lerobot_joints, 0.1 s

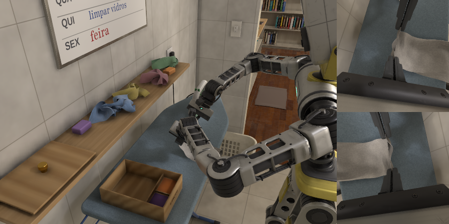R joints 76 42 -92 104 -116 48 -24, 507 -76 964, 40 42 -81, 91 -5 42, 2. L joints 67 36 -81 96 74 -46 -44, 514 22 966, 31 -59 -74, -90 5 -42, 2. Torso joints 484. Base. Camera 236 941 1653, 30 -81 -50, -94 -33 -2
{"right_j1.pos": 76.0, "right_j2.pos": 42.4, "right_j3.pos": -92.1, "right_j4.pos": 104.1, "right_j5.pos": -115.9, "right_j6.pos": 47.7, "right_j7.pos": -24.0, "right_grip.pos": 2, "left_j1.pos": 66.7, "left_j2.pos": 35.9, "left_j3.pos": -80.5, "left_j4.pos": 95.7, "left_j5.pos": 73.9, "left_j6.pos": -45.6, "left_j7.pos": -44.0, "left_grip.pos": 2, "t1.pos": 484.5, "forward.pos": 0.0, "left.pos": 0.0, "turn_left.pos": 0.0}

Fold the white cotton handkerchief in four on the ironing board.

{"right_j1.pos": 75.8, "right_j2.pos": 42.4, "right_j3.pos": -92.2, "right_j4.pos": 104.5, "right_j5.pos": -117.1, "right_j6.pos": 47.8, "right_j7.pos": -23.0, "right_grip.pos": 3, "left_j1.pos": 66.4, "left_j2.pos": 36.1, "left_j3.pos": -80.6, "left_j4.pos": 96.2, "left_j5.pos": 72.9, "left_j6.pos": -45.2, "left_j7.pos": -43.6, "left_grip.pos": 3, "t1.pos": 484.4, "forward.pos": 0.0, "left.pos": 0.0, "turn_left.pos": 0.0}
